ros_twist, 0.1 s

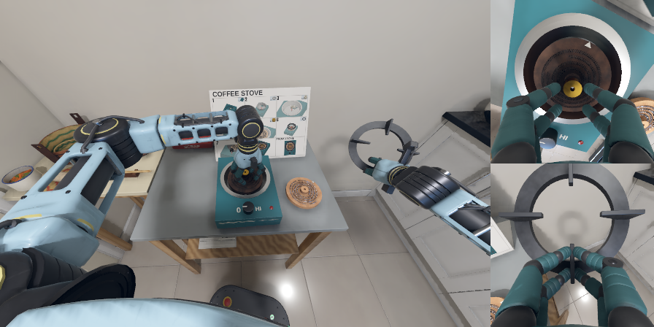R 579 -321 149, 81 -13 -58, -16 -99 0, 0, tips 19 -7 131, 19 7 130, -19 8 130, -19 -7 130. L 477 96 98, 0 0 -100, 64 -77 0, 32, tips 18 24 131, 19 -24 131, -19 -23 131, -19 24 131. Base. Head 14 48. Camera 131 18 559, 65 16 -74, 24 -97 0

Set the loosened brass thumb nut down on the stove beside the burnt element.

right_twist: {linear: {x: 0.000, y: 0.000, z: 0.000}, angular: {x: 0.00, y: 0.00, z: 0.00}}
right_gripper: {position: 0.000}
right_thumb: {thumb_x: 0.000, thumb_y: 0.000, thumb_z: 0.000}
right_index: {index_x: 0.000, index_y: 0.000, index_z: 0.000}
right_middle: {middle_x: 0.000, middle_y: 0.000, middle_z: 0.000}
right_ring: {ring_x: 0.000, ring_y: 0.000, ring_z: 0.000}
left_twist: {linear: {x: 0.005, y: 0.000, z: 0.002}, angular: {x: 0.00, y: 0.00, z: 0.00}}
left_gripper: {position: 0.025}
left_thumb: {thumb_x: 0.000, thumb_y: -0.020, thumb_z: 0.000}
left_index: {index_x: 0.000, index_y: 0.018, index_z: 0.000}
left_middle: {middle_x: 0.000, middle_y: 0.027, middle_z: 0.000}
left_ring: {ring_x: 0.000, ring_y: -0.026, ring_z: 0.000}
cmd_vel: {linear: {x: 0.000, y: 0.000}, angular: {z: 0.00}}
head: {pan: 0.00, tilt: 0.00}
